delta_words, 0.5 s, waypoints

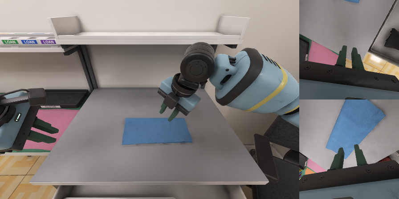R 61 293 318, -23 95 21, 71 31 -63, 29. L -264 270 210, 14 92 37, 14 35 -93, 15. Base. Head 0 36. Camera 540, 0 59 81, 100 0 0

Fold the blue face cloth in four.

R left 65 down 9 away 11 ccw 15 tipright 8 L left 24 up 10 near 9 tipnear 1 tipleft 1 B500500500 E500501
